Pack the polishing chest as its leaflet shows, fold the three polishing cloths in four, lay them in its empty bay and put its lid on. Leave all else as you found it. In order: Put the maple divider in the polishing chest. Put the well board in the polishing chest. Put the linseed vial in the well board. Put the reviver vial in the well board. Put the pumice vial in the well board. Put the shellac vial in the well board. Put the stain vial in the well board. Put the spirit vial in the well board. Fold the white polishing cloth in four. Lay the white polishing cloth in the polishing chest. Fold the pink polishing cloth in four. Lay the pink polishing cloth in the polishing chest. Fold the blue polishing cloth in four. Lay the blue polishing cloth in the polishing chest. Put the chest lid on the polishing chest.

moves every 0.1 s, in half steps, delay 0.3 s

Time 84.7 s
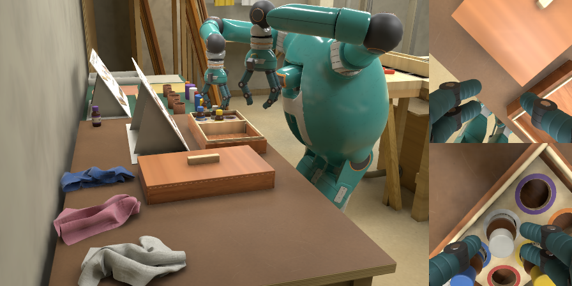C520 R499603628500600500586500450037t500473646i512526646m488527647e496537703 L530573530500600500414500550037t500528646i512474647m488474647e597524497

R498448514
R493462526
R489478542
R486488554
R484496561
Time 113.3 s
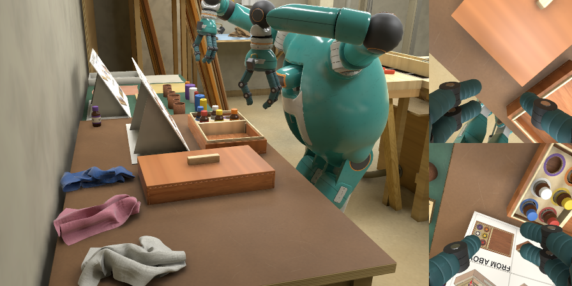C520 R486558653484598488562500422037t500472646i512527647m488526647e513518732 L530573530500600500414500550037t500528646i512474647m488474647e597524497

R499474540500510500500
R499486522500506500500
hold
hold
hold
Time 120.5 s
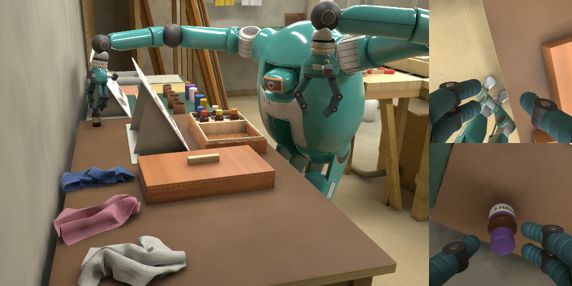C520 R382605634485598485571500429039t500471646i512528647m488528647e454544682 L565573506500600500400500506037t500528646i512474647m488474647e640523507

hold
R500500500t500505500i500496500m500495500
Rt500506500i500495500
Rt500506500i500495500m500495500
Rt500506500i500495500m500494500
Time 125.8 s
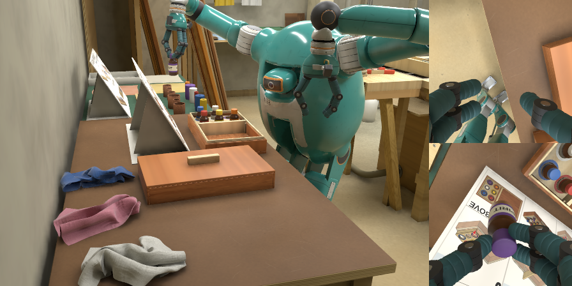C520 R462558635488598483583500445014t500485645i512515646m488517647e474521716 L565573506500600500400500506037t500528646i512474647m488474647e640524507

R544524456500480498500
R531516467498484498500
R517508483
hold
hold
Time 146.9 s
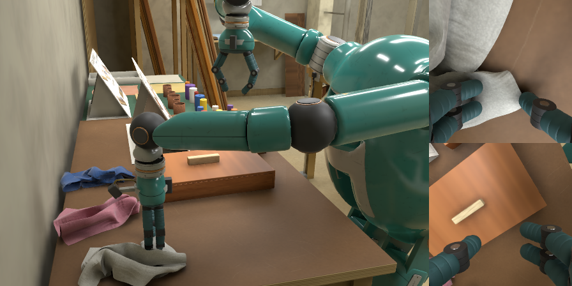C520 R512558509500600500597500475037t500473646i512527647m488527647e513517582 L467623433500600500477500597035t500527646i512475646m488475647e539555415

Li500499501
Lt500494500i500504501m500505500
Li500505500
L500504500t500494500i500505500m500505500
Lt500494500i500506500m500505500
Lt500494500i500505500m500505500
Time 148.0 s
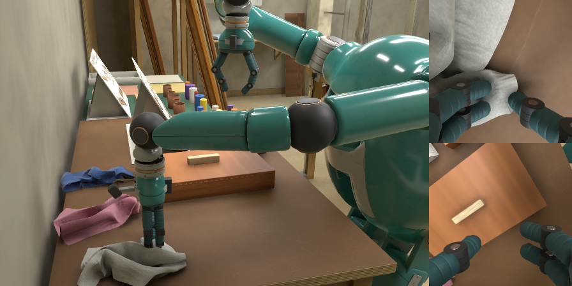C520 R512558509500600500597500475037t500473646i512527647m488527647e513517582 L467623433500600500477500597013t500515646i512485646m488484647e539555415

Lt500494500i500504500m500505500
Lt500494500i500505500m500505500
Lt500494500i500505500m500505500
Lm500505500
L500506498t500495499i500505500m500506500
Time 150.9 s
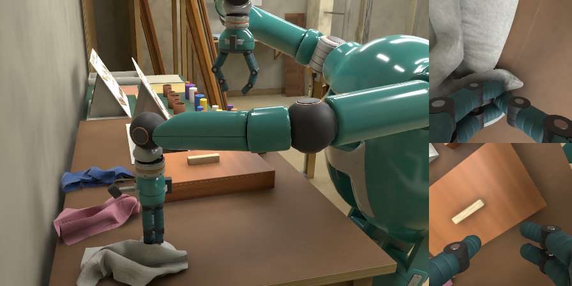C520 R512558509500600500597500475037t500473646i512527647m488527647e513517582 L467622433500600500477500597000t500504646i512494646m488495647e539555415

L504474502
L504468500
L504470500
L504470500
L504470502
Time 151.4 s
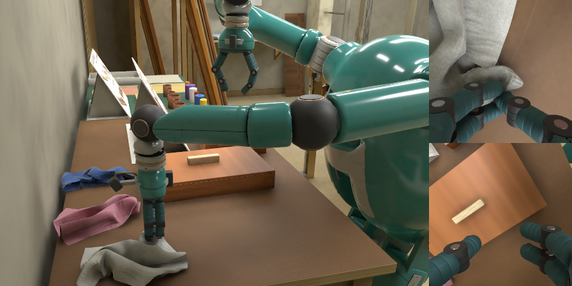C520 R512558509500600500597500475037t500473646i512527647m488527647e513517582 L468616433500600500477500597000t500504646i512494646m488495647e540552413

L504470502
L504470502
L504470500
L504472500
L502478502
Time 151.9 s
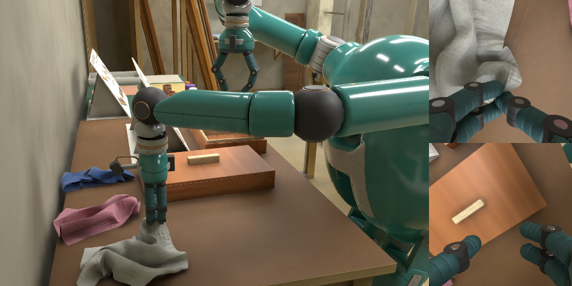C520 R512558509500600500597500475037t500473646i512527647m488527647e513517582 L469609433500600500478500597000t500504646i512494646m488495647e540548411

L502484502
L502492500
hold
hold
R500502498498500500500t500496500i500504500m500504500 L506488498500492500500
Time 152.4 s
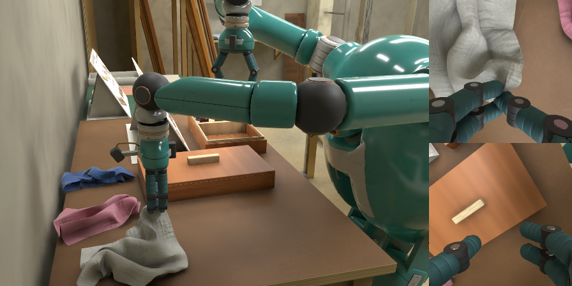C520 R512558509500600500597500475037t500473646i512527647m488527647e513517582 L470603434500600500478500597000t500504646i512494646m488495647e541545411

R500502498496498500500t500489500i500511500m500511500 L512476498502482502500
R502504498494498502500t500489500 L518460499502474504500
R502506496492498502500 L524452499502466506500
R502506494492498502500 L528446499502462506500
R502506494492496502500 L528446499502462506500
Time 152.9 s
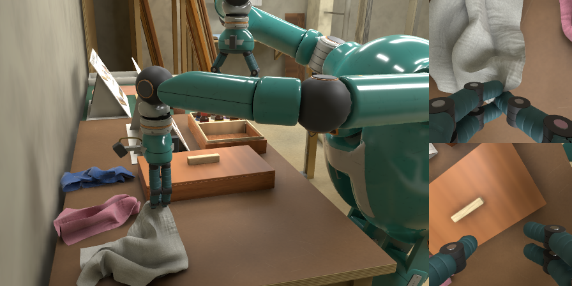C520 R512559508500600497597499476053t500465646i512534647m488534647e513518583 L472598433498600500466499594000t500504646i512494646m488495647e543543407

R502506494492496502500 L528446499502464506500
R502506496492498502500 L528446499502464506500
R502506496492498502500 L526444499502462506500
R500506496490496502500 L526444499502462506500
R500508496490496502500 L528448499502462504500
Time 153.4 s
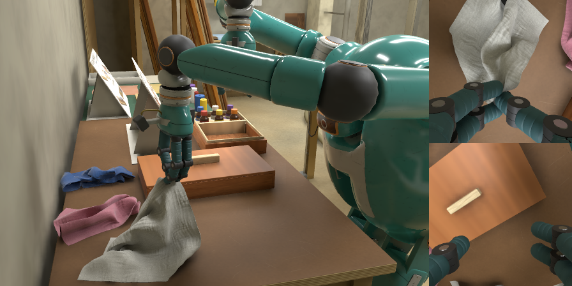C520 R513560507498599490598499479059t500461646i512537647m488537647e513519586 L479583433492600499436495577000t500503646i512494646m488496646e549535397

R502508496492498502500 L528450499502462504500
R502506494492498502500 L526458499504462504500
R502506494492496500500 L526464497506464506500
R502506494492496502500 L528470495506464504500
R502506496492498502500 L528474495506462504500
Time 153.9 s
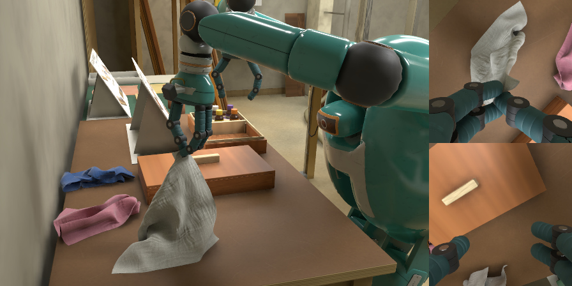C520 R513562505497598480598499482059t500461646i512537647m488537647e514521590 L487569432487599497412489547000t500503646i512494646m488496646e555528393

R502506496492498502500 L528476495506462504500
R502508496492498502500 L526478495506464504500
R502506494490496502500 L526478495508464504500
R500506494490496502500 L528478493508462504500
R502506496492498502500 L528478495508462504500
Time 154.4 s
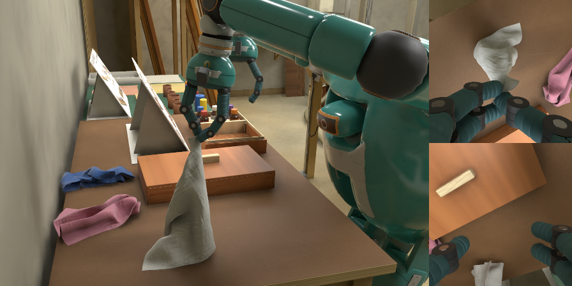C520 R514564504496596473599499484059t500461646i512537647m488537647e515523593 L494562431483598497402483513000t500503645i512494647m488497646e560524388

R502506496492498502500 L526478495506462504500
R502508496492496500500 L526478495506464502500
R502508494492496500500 L528478495508464502500
R502506494492498502500 L528478495508462504500
R502506496492498502500 L528478495506462504500
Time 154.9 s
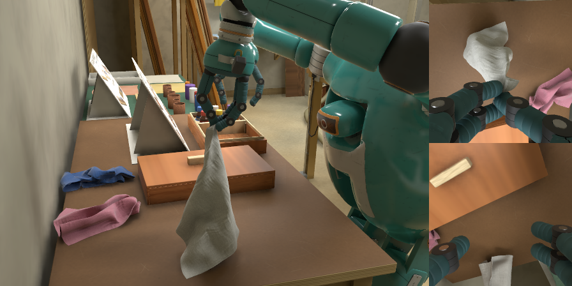C520 R514565502496594466599499487059t500461646i512537647m488537647e516526596 L501556429480598497404480481000t500502645i512494647m488497646e566521384

R500506496490498502500 L528476495506464504500
R500506496490496502500 L526476495506464504500
R502506494492496502500 L526478495506462504500
R502506494492498502500 L526480495508464504500e522484493
R502506496494498502500 L522482495506470504500e520484495
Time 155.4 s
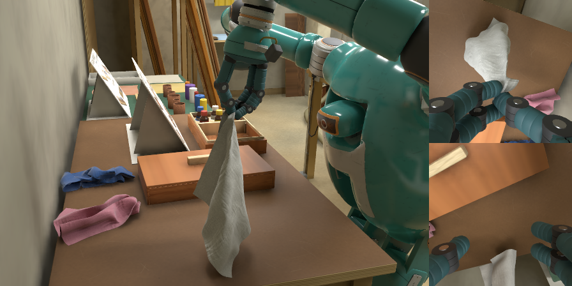C520 R514567501496591458599500490059t500461646i512537647m488537647e517528599 L509550428477597495417478449000t500502645i512494647m488498646e572518381

R502504498496498502500 L516488497504478502500e514488496
L508494498m500518490
hold
R498498498
hold
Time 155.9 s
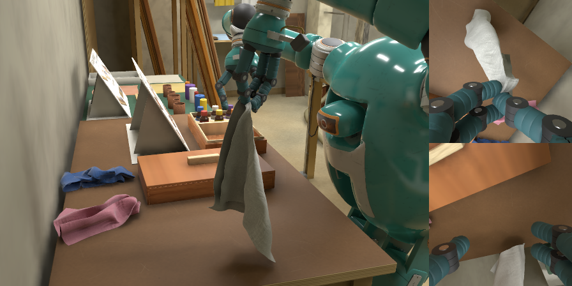C520 R515569500496588454600500491059t500461646i512537647m488537647e518530601 L514546427476597494432478430000t500502645i512494647m488498646e577515379

hold
L500500500500498500500
hold
hold
hold
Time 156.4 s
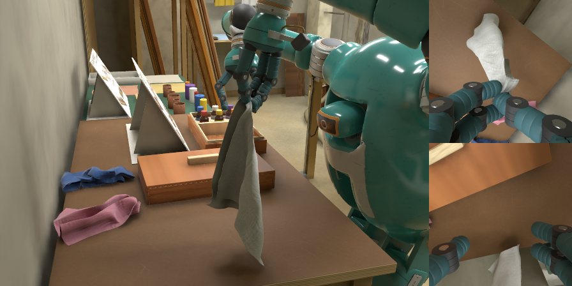C520 R515568500495588454600501491059t500461646i512537647m488537647e518530601 L514546427476597493433478429000t500502645i512494647m488498646e577514379

hold
hold
hold
hold
hold
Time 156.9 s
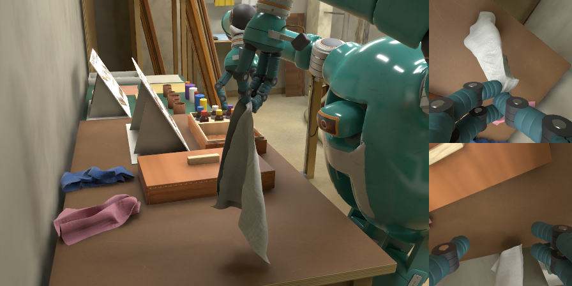C520 R515568500496588454600500491059t500461646i512537647m488537647e518530601 L514546427476597493433478429000t500502645i512494647m488498646e577514379

hold
hold
hold
hold
hold
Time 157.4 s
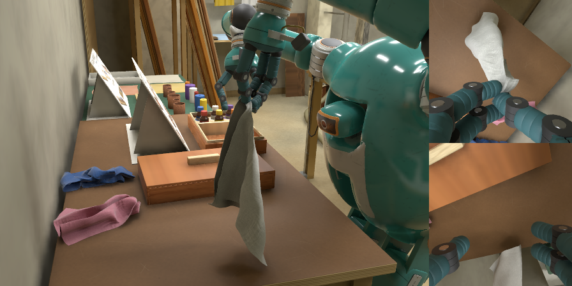C520 R515568500496588454600500491059t500461646i512537647m488537647e518530601 L514546427476597493433478429000t500502645i512494647m488498646e577514379

hold
hold
hold
hold
hold
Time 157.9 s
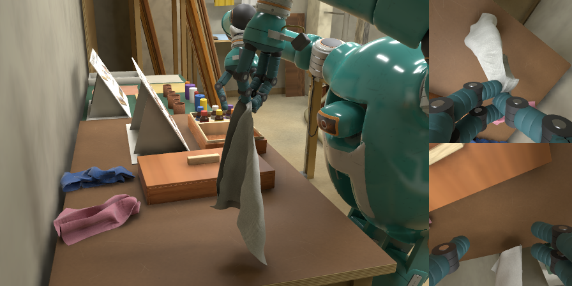C520 R515568500496588454600500491059t500461646i512537647m488537647e518530601 L514546427476597493433478429000t500502645i512494647m488498646e577514379

hold
hold
hold
hold
hold
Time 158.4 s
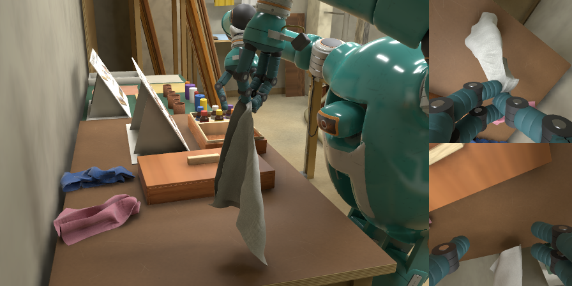C520 R515568500496588454600500491059t500461646i512537647m488537647e518530601 L514546427476597493433478429000t500502645i512494647m488498646e577514379

hold
hold
hold
L500500500500502500500
R500502498498500500500 L500500500498508500500
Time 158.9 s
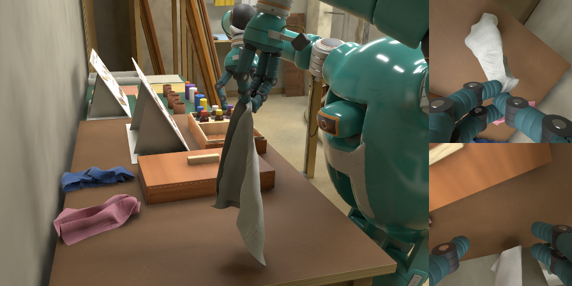C520 R515568500496588454600500491059t500461646i512537647m488537647e518530601 L514546427476597493433478429000t500502645i512494647m488498646e577514379

R500506494496498500500 L500500500496514500500
R500508490494498500500 L502500500496522498500
R500510486494496500500e498506500 L502498500494528498500
R499510484492496500500e500504502 L502498498492530498500
R498510486492496500500 L502498498492532498500
R498512486492498500500 L502500498494532498500
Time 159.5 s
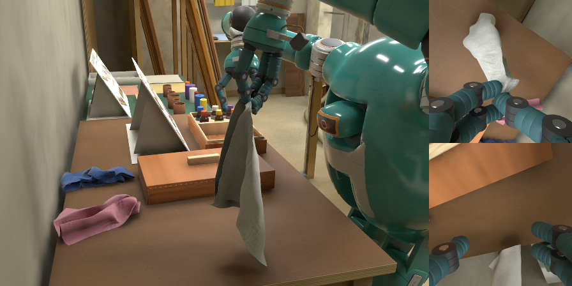C520 R515570497497587450600500493059t500461646i512537647m488537647e518531601 L514546427476597494422477442000t500502645i512494647m488498646e577515379

R499510484492498500500 L502498500494532498500
R498510486494496500500 L502498500492530498500
R498510486494496500500 L502498500492530498500
R498510486492496500500 L502498498492532498500
R499510484492496500500 L502500498492532496500
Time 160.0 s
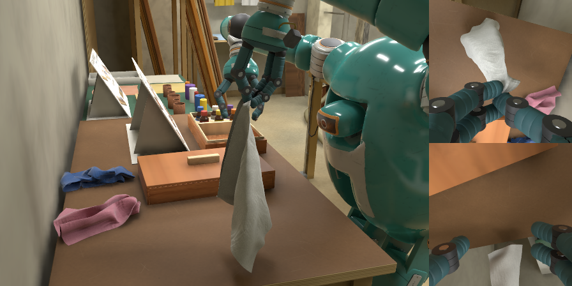C520 R514572494498583444600499496059t500461646i512537647m488537647e517534600 L515545426476597495409476466000t500502645i512495646m488497646e577515379

R499510484492498500500 L502498498492532496500
R500512486492498500500 L502498500494532498500
R500510486492496500500 L502498500494532498500
R498510486494496500500 L502498498492532498500
R499510484494496500500 L500498498492530498500
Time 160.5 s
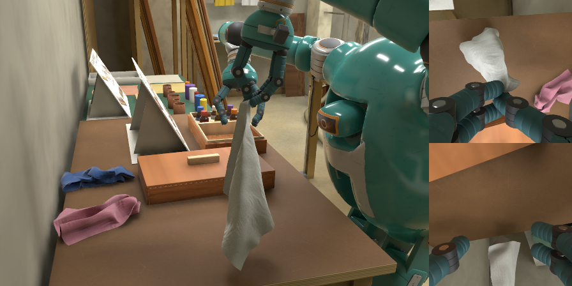C520 R514575489500579438600499499059t500461646i512537647m488537647e516537600 L515545426477597495403477499000t500502645i512495646m488496646e576516379

R499510484492496500500 L502500498492530498500
R498512486492498500500 L502500500492532498500
R498512486492498502500 L502498500492532498500
R500510486492496502500 L502498500494532498500e504490502
R500510486492496500500 L502498498494532498500e512484500
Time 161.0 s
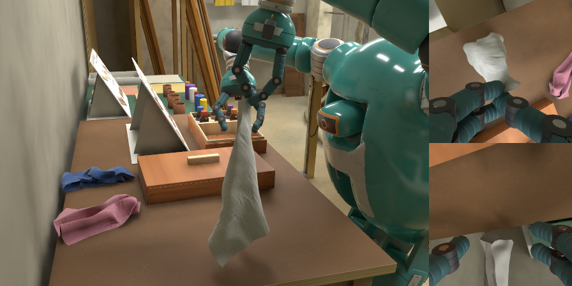C520 R514578485503575434600498502059t500461646i512537647m488537647e514541599 L516544425478597495405480526000t500502645i512496646m488496647e576517379

R499510484492498500500 L502498498492530498500
R499510484494498500500 L502498498492530498500
R498514486494496500500 L502502498494532496500
R498510486492496500500 L502498498494532498500
R499508484492496500500 L502498500492532498500
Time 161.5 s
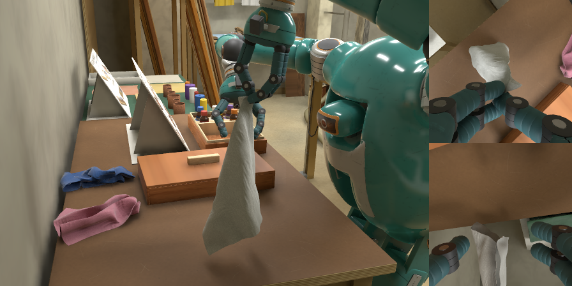C520 R514581481505570428600499505059t500461646i512537647m488537647e514545597 L516544425479598494418486556000t500502645i512496646m488496647e577515379

R500510486494498500500 L502498500492530498500
R500508488494498500500 L502498500494524498500
R498506492496498500500 L502500500496518498500
R498502496
L500500500
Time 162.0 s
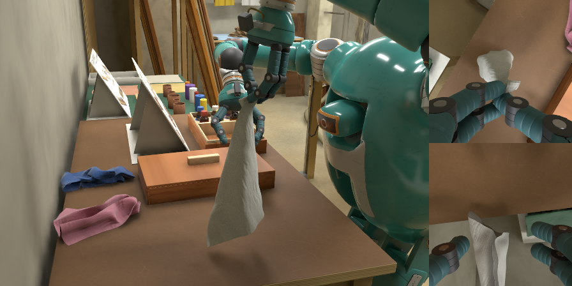C520 R514583477507565425600499508059t500461646i512537647m488537647e513550596 L517544425480598494435491576000t500502645i512496646m488495647e576516379

L500500500500502500500
hold
hold
hold
hold
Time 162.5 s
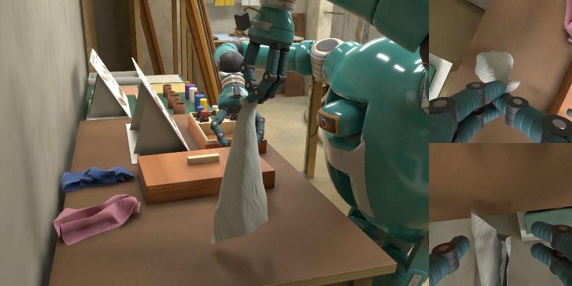C520 R513584476507564424600499509059t500461646i512537647m488537647e513550595 L517544425480598495440492580000t500502645i512496646m488495647e576516379

hold
hold
hold
hold
hold
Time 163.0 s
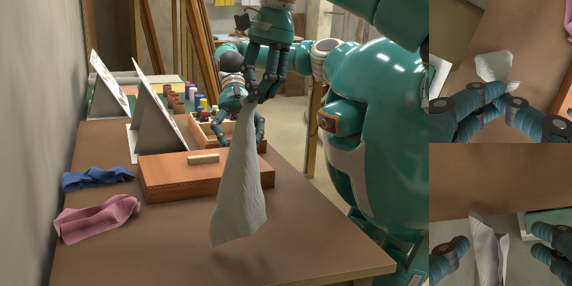C520 R513583476507564424600499509059t500461646i512537647m488537647e513550596 L517544425480598495440492580000t500502645i512496646m488495647e576516379

hold
hold
hold
hold
hold
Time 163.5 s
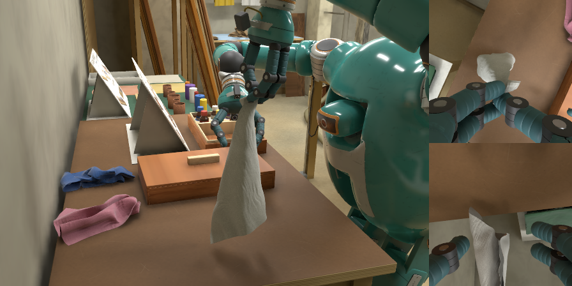C520 R513583476507564424600499509059t500461646i512537647m488537647e513550596 L517544425480598495440492580000t500502645i512496646m488495647e576516379

hold
hold
hold
hold
hold
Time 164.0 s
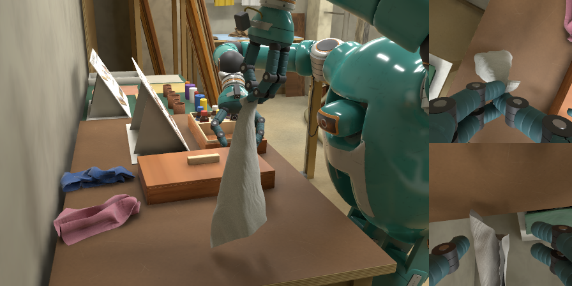C520 R513583476507564424600499509059t500461646i512537647m488537647e513550596 L517544425480598495440492580000t500502645i512496646m488495647e576516379

hold
hold
hold
hold
hold
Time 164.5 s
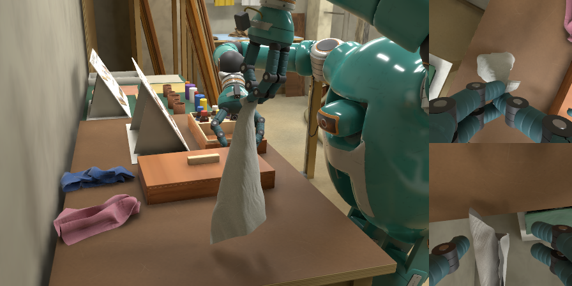C520 R513583476507564424600499509059t500461646i512537647m488537647e513550596 L517544425480598495440492580000t500502645i512496646m488495647e576516379

hold
hold
hold
hold
hold
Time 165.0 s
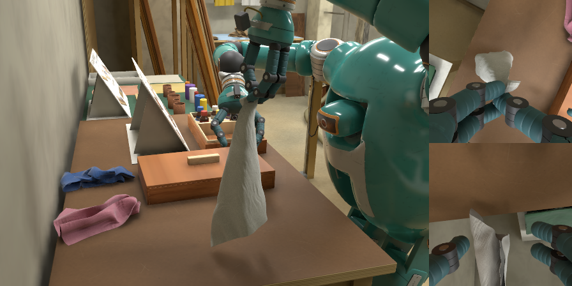C520 R513583476507564424600499509059t500461646i512537647m488537647e513550596 L517544425480598495440492580000t500502645i512496646m488495647e576516379

hold
R504504492498506500500t500503500i500497500m500497500
R513508484496512502500t500511500i500489500m500489500
R521512475496518502500t500512500i500488500m500488500
R525514469496522500500t500502500i500498500m500498500
R525514465494524500500t500508498i500493498m500494498
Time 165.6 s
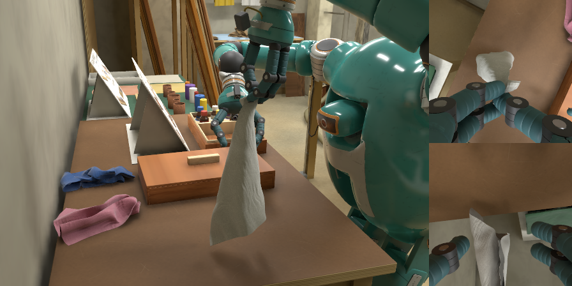C520 R514584475505564423600500506057t500462646i512536647m488536647e512551595 L517544425480598495440492580000t500502645i512496646m488495647e576516379

R527514465494526502500t500503499i500497499m500498499e482540453
R527512465494526502500t500509498i500492498m500493499 Le504494500
R525512467492524502500t500501501i500499501m500499501
R519510473494520502500t500503500i500498500m500498500
R513508480496516500500t500508498i500494499m500494499
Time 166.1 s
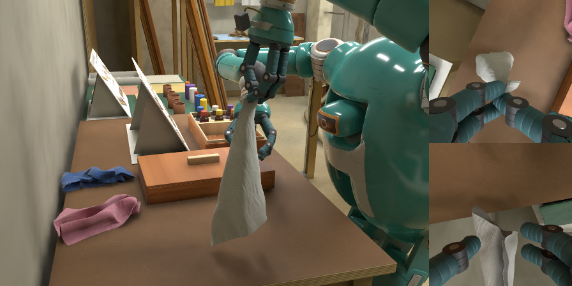C520 R521588465486560421598500482033t500475644i512525646m488525646e508560583 L517544425480598495440492580000t500502645i512496646m488495647e577516379

R506502490t500498500i500501500m500500501
Rt500496501m500501501 L500498500
R500500500t500494502i500504501
hold
hold
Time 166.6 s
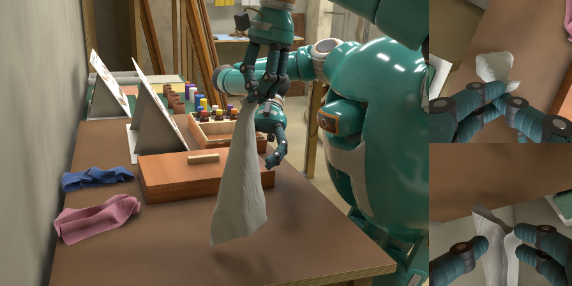C520 R524590461477557421596500471026t500479644i512521646m488522646e507568575 L517544425480598495440492580000t500502645i512496646m488495647e577516379

R498488492500494500500t500505500i500496500m500495500
R495476484498488500500
R489464476498480502500t500505500i500495500m500495500
R487456472498474500500t500501500i500499500m500499500
R485448467498472500500t500505499i500497500m500496499
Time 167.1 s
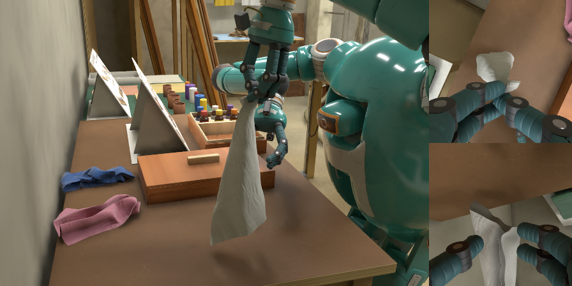C520 R524586459482556420597500477025t500478645i512521646m488520647e506565574 L517543425480598495440492580000t500502645i512496646m488495647e577516379

R483448465498470500500t500502500m500499500
R485448465498470500500t500504499i500497499m500497499
R485448465498472500500t500499500i500499500m500501500
R487450466496472500500
R487450464496472500500m500501501
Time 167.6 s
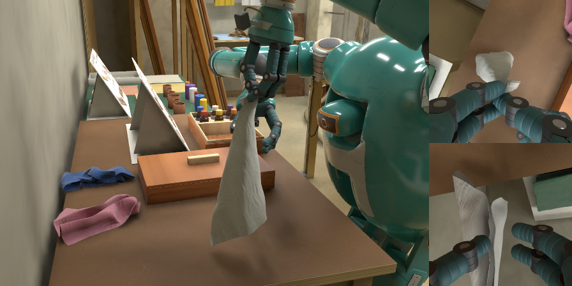C520 R520574450501555416600500502019t500482645i512518646m488517646e504550572 L517543425480598495440492580000t500502645i512496646m488495647e577516379

R491450464498480500500
R495450462500488500500
R499462468
R501474478
R500486488
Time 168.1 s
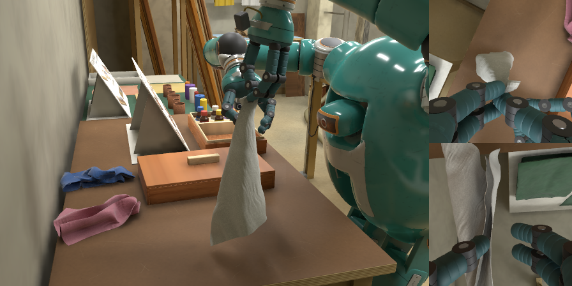C520 R518559439519553418597500522020t500481645i512518646m488518647e503545562 L517543425480598495440492580000t500502645i512496646m488495647e577516379

hold
hold
hold
R502502498
R502500494
R504500490498500502500
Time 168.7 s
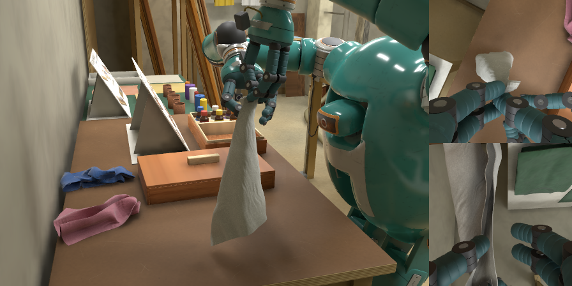C520 R518556437519553418597500522020t500481645i512518646m488518647e503543558 L517543425480598495440492580000t500502645i512496646m488495647e577516379

R506500488
R506502486
R506500486
R506502486
R504504486
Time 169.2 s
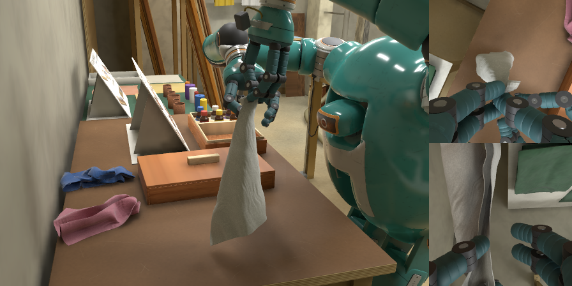C520 R519556435518553417598501522020t500481645i512518646m488518647e503543556 L517543425480598495440492580000t500502645i512496646m488495647e577516379

R502506486
R504506486
R506506486
R504506488
R502506490
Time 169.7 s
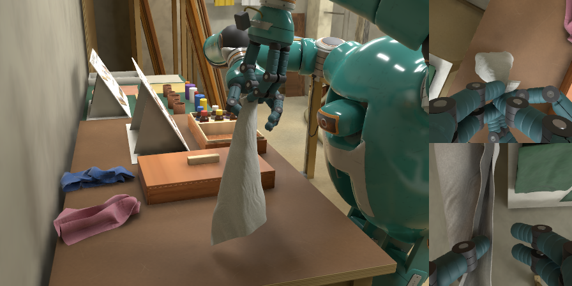C520 R521558430518553417597501522020t500481645i512518646m488518647e503543552 L517543425480598495440492580000t500502645i512496646m488495647e577516379

R502504492
hold
hold
hold
hold
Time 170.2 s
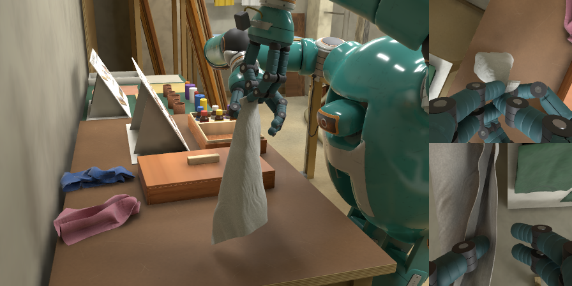C520 R522559428518553417597501522020t500481645i512518646m488518647e503544550 L517543425480598495440492580000t500502645i512496646m488495647e577516379

hold
hold
hold
hold
hold
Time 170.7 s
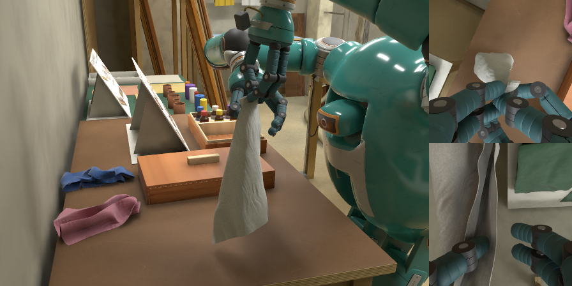C520 R522559428518553417598501522020t500481645i512518646m488518647e503544550 L517543425480598495440492580000t500502645i512496646m488495647e577516379

hold
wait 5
R500508500
R500518502
R502530502500498498500
R502536502
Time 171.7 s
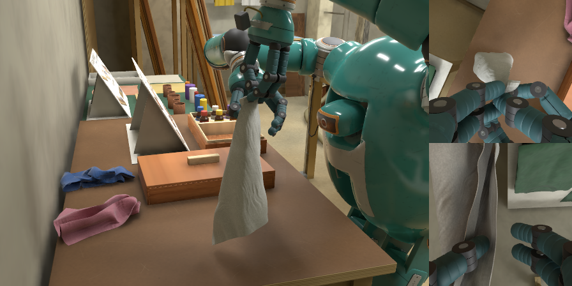C520 R522559428518553417598501522020t500481645i512518646m488518647e503544550 L517543425480598495440492580000t500502645i512496646m488495647e577516379

R502540502
R502540504
R502540504e498514508
R500538504
R500538504
